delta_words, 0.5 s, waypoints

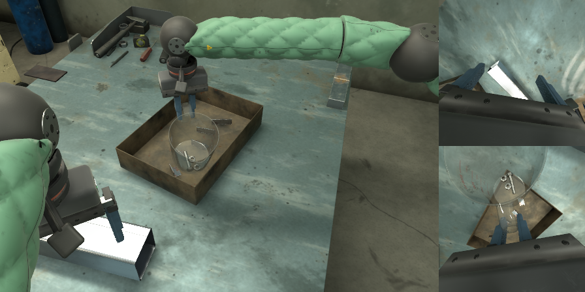R -82 572 704, 0 100 -2, -96 0 -28, 22. L -190 420 233, 0 100 0, -90 0 -44, 110. Camera 828, 1 70 71, 100 -1 0

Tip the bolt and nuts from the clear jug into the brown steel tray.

R left 27 down 8 away 88 tipaway 19 ccw 8 tipleft 7 close 22 L tipaway 0
